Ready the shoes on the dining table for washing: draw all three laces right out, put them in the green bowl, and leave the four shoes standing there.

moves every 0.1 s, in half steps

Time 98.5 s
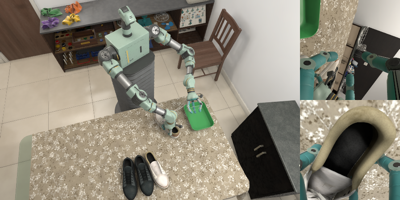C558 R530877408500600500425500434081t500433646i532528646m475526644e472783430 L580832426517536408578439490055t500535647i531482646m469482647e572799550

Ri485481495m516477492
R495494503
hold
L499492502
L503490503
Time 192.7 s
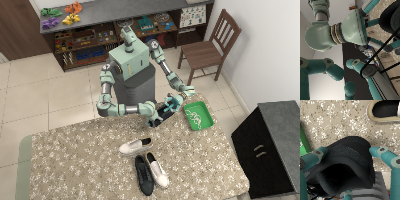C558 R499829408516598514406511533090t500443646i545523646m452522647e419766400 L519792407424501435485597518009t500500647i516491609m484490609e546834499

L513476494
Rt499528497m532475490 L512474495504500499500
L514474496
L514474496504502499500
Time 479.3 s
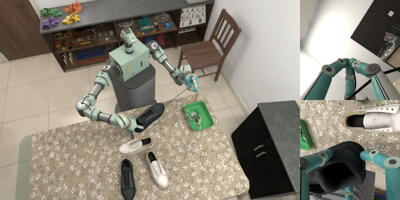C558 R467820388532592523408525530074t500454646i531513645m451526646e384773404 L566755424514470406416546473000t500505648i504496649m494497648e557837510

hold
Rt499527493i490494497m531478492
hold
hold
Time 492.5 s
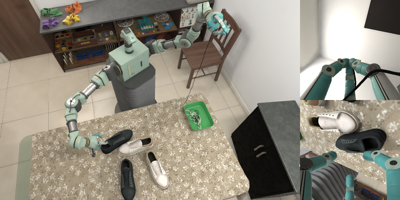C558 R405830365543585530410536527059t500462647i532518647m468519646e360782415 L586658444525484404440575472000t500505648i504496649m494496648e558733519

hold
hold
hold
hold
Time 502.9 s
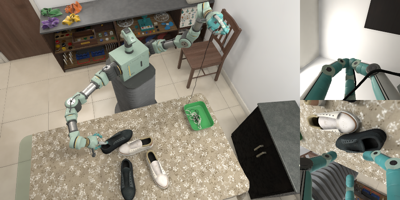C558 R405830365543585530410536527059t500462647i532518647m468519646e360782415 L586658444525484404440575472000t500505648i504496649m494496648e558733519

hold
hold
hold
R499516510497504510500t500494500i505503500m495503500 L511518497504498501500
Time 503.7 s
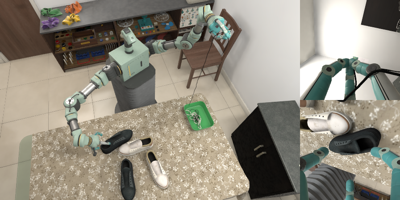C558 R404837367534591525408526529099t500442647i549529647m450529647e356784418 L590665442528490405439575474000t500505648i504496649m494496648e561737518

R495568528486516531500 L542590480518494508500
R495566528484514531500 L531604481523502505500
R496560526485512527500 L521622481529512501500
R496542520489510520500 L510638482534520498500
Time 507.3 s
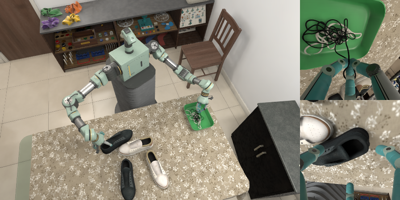C558 R403851371516598513408510537111t500436647i555532647m445532647e352787421 L595857439485588455579483441000t500505648i504496649m494497648e566833519

L499536504
hold
hold
hold
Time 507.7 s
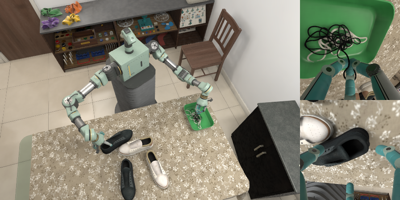C558 R403851371516598513408510537111t500436647i555532647m445532647e352787422 L595862439487590459577483438000t500505648i504496649m494497648e565834518

hold
hold
hold
R501498503
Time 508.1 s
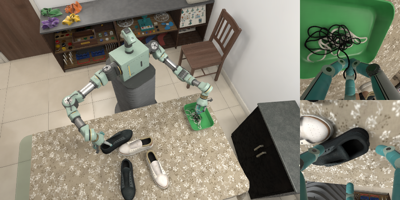C558 R403851371516598513408510537111t500436647i555532647m445532647e352787422 L595862439487590459577483438000t500505648i504496649m494497648e565834518

L501498504
hold
hold
R501520504499498502500t500502500 Lt500473482i467521470m532518472
R501544504t500506500i495497500m505497500 Lt500487490i481513483m519511484
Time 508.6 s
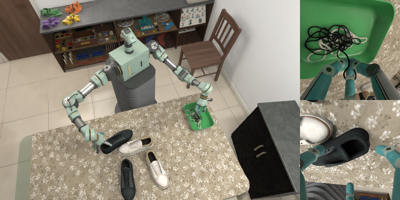C558 R403853371516598512408510537110t500437647i555532647m445532647e352787421 L595862439487590459577483438000t500505648i504496649m494497648e565834518

R503572505t500501500i499499500m501499500 Lt500515499i510496496m491494497
R503586505500498500500t500504500i496497500m504497500 Lt500532500i527486499m475485500
R503586503t500498500i501501500m499501500 L499496502t500537501i531483500m469481500
R501578504500498500500m499501500 Lt500526499i526486501m474485500
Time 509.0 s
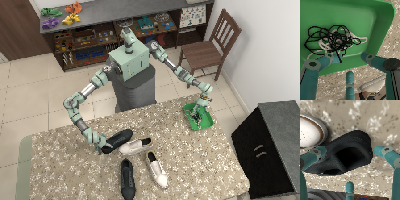C558 R403864372515598513407509536103t500440647i552530647m448530647e354789420 L595862439487590459577483438044t500533648i524486647m475486647e565834518

R501566504i502501500 Lt500511499m487493499
R499554504 Lt500502499m496498499
R501546503
R499540502
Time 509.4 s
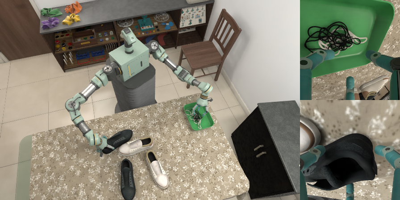C558 R403874372515598513407509536107t500438647i553531647m447531647e356791418 L595862439487590459577483438070t500543646i537479647m463479646e565834518

R499528502
hold
Lm500500501
hold
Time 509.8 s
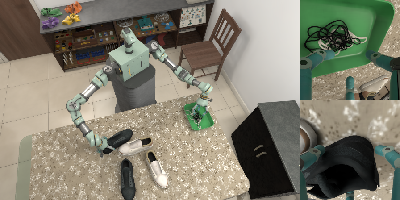C558 R403877372515598513407509536107t500438647i553531647m447531647e357792418 L595862439487590459577483438070t500543646i537479647m463479647e565834518

hold
Rt500506500i497498500m503498500
Rt500514500i490494500m510494500
Rt500512500m510494500
Rt500497500i490494500m510494500
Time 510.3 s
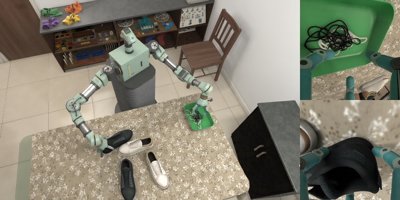C558 R403877372515598513407509536095t500445647i548528647m452528647e357792418 L595862439487590459577483438070t500543646i537479647m463479647e565834518

Rt500501500i494497500m506496500
Rt500513499i481490498m519489498
Rt500526496i469484493m530483493
Rt500527496i467483492m533481492
hold
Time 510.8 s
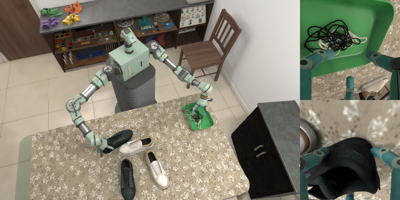C558 R403878372515598513407509536090t500446646i546526647m454527647e357792418 L595862439487590459577483438070t500543646i537479647m463479647e565834518

Ri468482492
Rm532480491
hold
hold
hold
Rm531479492
R503496503
hold
R503494503
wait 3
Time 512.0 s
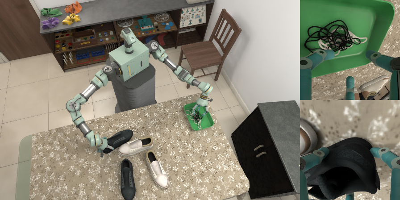C558 R403877372515598513407509536090t500446646i546525647m454527647e357792418 L595862439487590459577483438070t500543646i537479647m463479647e565834518

R500480506 L499474504
R499464508 L499452504
R499442510i469483492m531478491 L501428504
R497422510 L498418506e516460484
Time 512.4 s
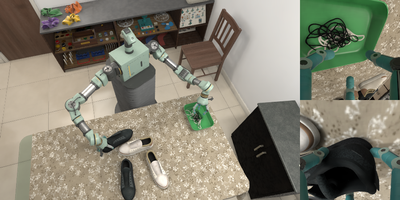C558 R403873372514598513407509536090t500445647i545525646m453526647e355791419 L595856439487590459577483438070t500543646i537479647m463479647e566832518

R497396510 L495412509e517458487
R499374510 L489408515499502502500
R504360508 L481404527
R511360506500502500500 L473402539
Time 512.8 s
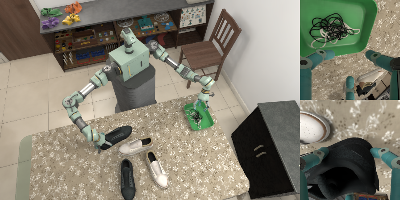C558 R403858373514598512407509535090t500445647i545525646m453526647e352789422 L593844440486590459577483438070t500543646i537479647m463479647e570826518

R526384498501518498500 L465402550
R542416488501538498500i471482493m531478492 L459402554500500500500
R557448479501554498500e534480473 L457402555
R569468470501564498500e542482467 L457406555
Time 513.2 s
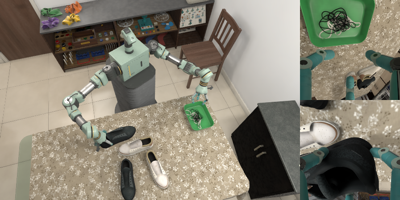C558 R409843371516598509415509552090t500445647i545525646m453526647e353786420 L587828448487590458577482438070t500543646i537479647m463479647e576819525

R576478466501566498500e548480463 L460414552
R579484465501568498500 L466430546
R581484465501568498500 L477452532
R581486465501568498500 L487472521
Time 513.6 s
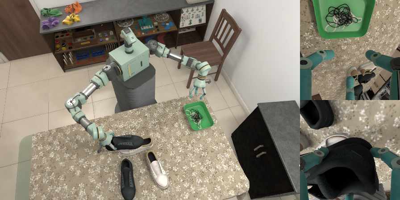C558 R421841365518598503438509578090t500445647i545525646m453526647e360784415 L583818454487590458577482438070t500543646i537479647m463479647e581811532

R581486465501568498500
R581488465499570497500 L498494506
R581488465499570497500
R581490463499570497500
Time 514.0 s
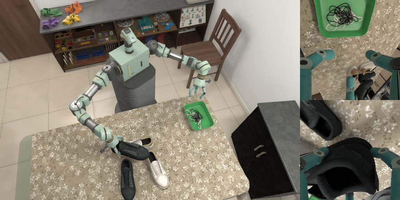C558 R433840359518598497469509595090t500445647i545525646m453526647e368783410 L582817455486590458577483438070t500543646i537479647m463479647e582809533

R581494463499568496500
R581496465499568497500
R581498465499568497500
R581500465499568497500
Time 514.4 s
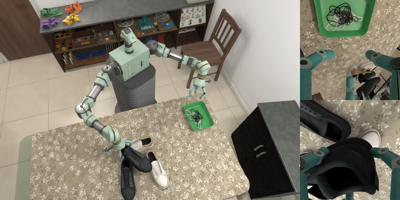C558 R445841353516598491504509600090t500445647i545525646m453526647e379782405 L582817455486590459577483438070t500543646i537479647m463479647e582809533

R583502464499568497500e594496469
R581502463499568497500
R581502463496568499500
R581502465496568499500
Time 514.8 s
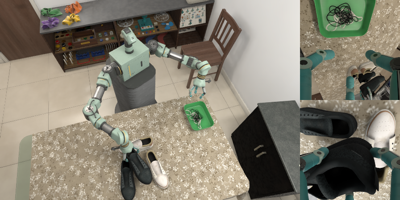C558 R457842347512598486538509592090t500445647i545525646m453526647e393782401 L582817455486590459577483438070t500543646i537479647m463479647e582809533

R578506466496568499500
R573514469499566497500i472481493m531477492
R559534475498552499500
R543556483498534499500
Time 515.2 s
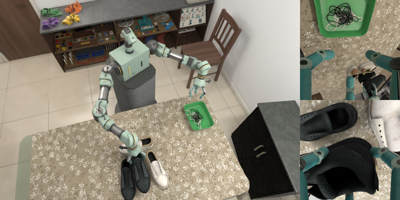C558 R466844342508598483563508577090t500445647i545525646m453525647e408783399 L582817455486590458577483438070t500543646i537479647m463479647e582809533

R524578491496518499500
R511590497
R504596501
R499596502
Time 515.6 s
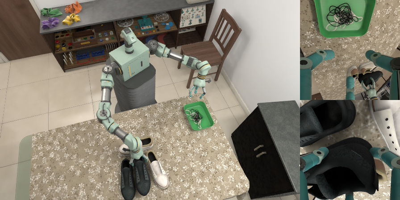C558 R470859341506598482569509572090t500445647i545525646m453525647e413790398 L582817455486590458577483438070t500543646i537479647m463479647e582809533

R499586502498500499500
R499572502
R499556502
R499544504
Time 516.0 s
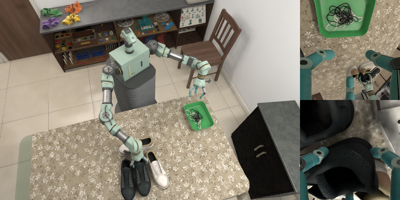C558 R470871340506598482569509572090t500445647i545525646m453525647e415798399 L582817455486590458577483438070t500543646i537479647m463479647e582809533

R499538504
R499532504
R499522504496500499500
hold
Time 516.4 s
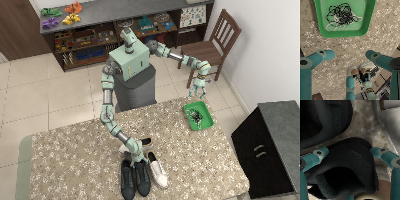C558 R470876341506598482569509572090t500445647i545525646m453525647e416801399 L582817455486590458577483438070t500543646i537479647m463479647e582809533

hold
hold
hold
Rt499527496i473482494m531477491
hold
R499496502
R497496501
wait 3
R499496504t500514499i486491498m516488498
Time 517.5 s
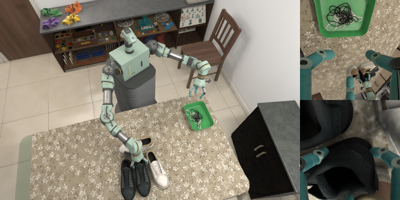C558 R469877340507598481569509571090t500445647i545525646m453525647e415802399 L582817455486590458577483438070t500543646i537479647m463479647e582809533

Rt500501500i500500501m500500501
Rt500499500i501501500m499501500
Rt500498500i502501500m498501500
R499496504500500500500t500497500i503501500m497501500
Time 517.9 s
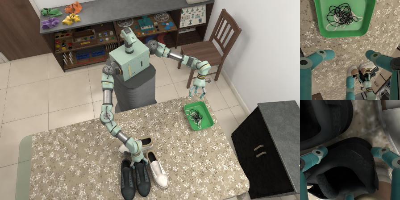C558 R469877341507598481569509571095t500443647i547526647m451527647e415802399 L582817455486590458577483438070t500543646i537479647m463479647e582809533

Rt500497500
hold
Rt500501500i502502500
Rt500501500m500501500
Rm500501499
hold
Ri500501500
hold
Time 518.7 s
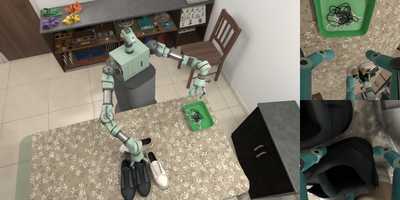C558 R469877341507598481569509571101t500441647i550529647m449529646e415802399 L582817455486590458577483438070t500543646i537479647m463479647e582809533

hold
R499476502
R499456502
R499434502
R499424504
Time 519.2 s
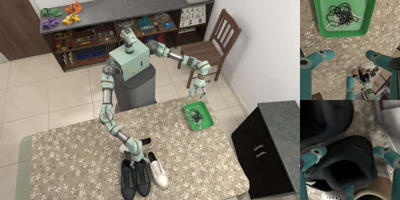C558 R470873340507598481569509571101t500441647i550529647m449529646e415799399 L582817455486590458577483438070t500543646i537479647m463479647e582809533

R499414504
R499404504
R499390508
R498378514
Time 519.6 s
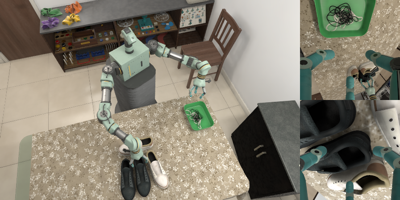C558 R470862341507598481569509571101t500441647i550529647m449529646e412792398 L582817455486590458577483438070t500543646i537479647m463479647e582809533

R493376534
R490382558
R484398583
R480410601
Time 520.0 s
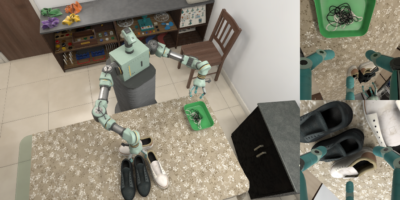C558 R469842347507598481569509571101t500441647i550529647m449529646e406782399 L582817455486590458577483438070t500543646i537479647m463479647e582809533

R478422613
R478428615
R481438605
R484448587
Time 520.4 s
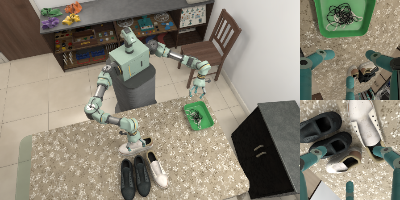C558 R465831363507598480569509571101t500441647i550529647m449529646e396776401 L582817455486590458577483438070t500543646i537479647m463479647e582809533

R489464560
hold
R497490516
hold
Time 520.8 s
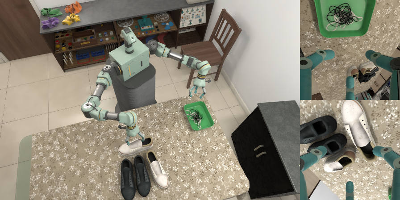C558 R464827370507598481569509571101t500441647i550529647m449529646e393774402 L582817455486590458577483438070t500543646i537479647m463479647e582809533

hold
hold
hold
hold
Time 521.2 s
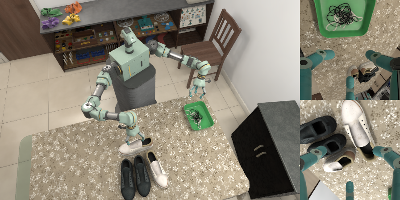C558 R464827370507598481569509571101t500441647i550529647m449529646e393774402 L582817455486590458577483438070t500543646i537479647m463479647e582809533

hold
hold
hold
hold
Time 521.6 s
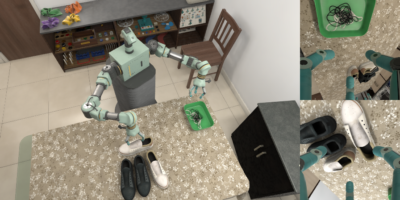C558 R464827370507598481569509571101t500441647i550529647m449529646e393774402 L582817455486590458577483438070t500543646i537479647m463479647e582809533

done
